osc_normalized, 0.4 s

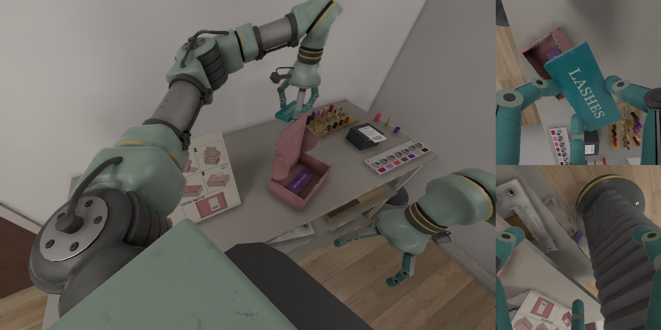R 410 -55 174, -18 16 -97, -98 -12 17, 135, tips 0 -75 146, 66 38 147, -66 37 147. L 583 303 343, 1 5 -100, -4 100 5, 55, tips 0 43 147, 28 -15 145, -27 -17 146. Base. Head 42 47. Camera 86 55 668, 50 46 -74, 67 -74 0

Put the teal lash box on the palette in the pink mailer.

[0.000, -0.002, 0.000, 0.000, 0.000, 0.000, -0.90, 0.000, 0.000, 0.000, 0.000, 0.000, 0.000, 0.000, 0.000, 0.000, 0.170, -0.475, -0.154, 0.031, 0.012, -0.055, 0.43, 0.000, 0.000, 0.000, 0.000, 0.000, 0.000, 0.000, 0.000, 0.000, 0.000, 0.000, 0.000, 0.000, 0.000]
